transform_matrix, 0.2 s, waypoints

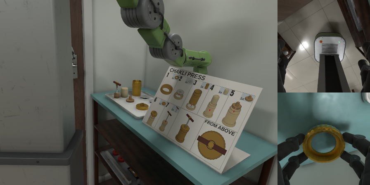R 465 -616 50, 6 -7 -100, 97 23 4, 60, tips 18 -38 146, 18 38 146, -18 37 146, -18 -36 146. L 449 95 287, 0 0 -100, 0 -100 0, 126, tips 18 74 147, 18 -74 147, -18 -74 147, -18 74 147. Base. Camera -480 -241 411, 95 -6 -29, -5 -100 5
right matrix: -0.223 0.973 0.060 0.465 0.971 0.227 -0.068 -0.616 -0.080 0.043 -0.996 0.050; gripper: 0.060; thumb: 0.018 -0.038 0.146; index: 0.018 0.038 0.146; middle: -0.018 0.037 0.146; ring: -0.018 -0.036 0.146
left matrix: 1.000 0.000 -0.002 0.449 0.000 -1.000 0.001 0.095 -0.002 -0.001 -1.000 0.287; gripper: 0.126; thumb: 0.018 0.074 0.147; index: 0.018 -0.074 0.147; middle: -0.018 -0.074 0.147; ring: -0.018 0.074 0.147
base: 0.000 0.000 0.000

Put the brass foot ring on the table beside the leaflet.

right matrix: -0.223 0.973 0.061 0.471 0.971 0.227 -0.069 -0.610 -0.081 0.044 -0.996 0.067; gripper: 0.045; thumb: 0.018 -0.018 0.142; index: 0.018 0.012 0.140; middle: -0.018 0.012 0.140; ring: -0.018 -0.009 0.139
left matrix: 1.000 0.000 0.000 0.449 0.000 -1.000 0.000 0.095 0.000 0.000 -1.000 0.287
